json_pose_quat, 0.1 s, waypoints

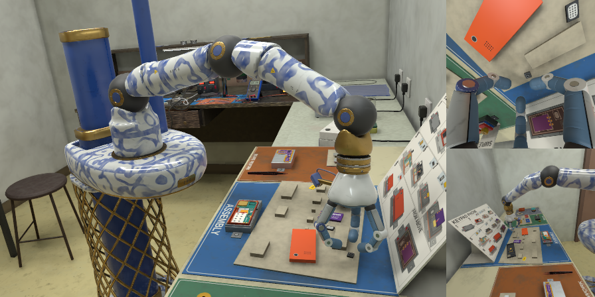R 696 77 35, 7 -16 -99, 61 79 -8, 34, tips 0 -25 133, 22 12 133, -21 12 133. Base. Camera 1035 -498 474, -73 61 -32, 66 74 -10
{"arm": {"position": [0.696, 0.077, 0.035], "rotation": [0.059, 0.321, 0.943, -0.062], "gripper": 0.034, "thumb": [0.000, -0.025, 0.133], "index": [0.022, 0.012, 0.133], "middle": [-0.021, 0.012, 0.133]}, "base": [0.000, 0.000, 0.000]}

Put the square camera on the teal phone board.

{"arm": {"position": [0.692, 0.085, 0.031], "rotation": [0.013, 0.356, 0.934, -0.015], "gripper": 0.020, "thumb": [0.000, -0.020, 0.133], "index": [0.014, 0.008, 0.133], "middle": [-0.013, 0.008, 0.133]}, "base": [0.001, 0.000, 0.000]}
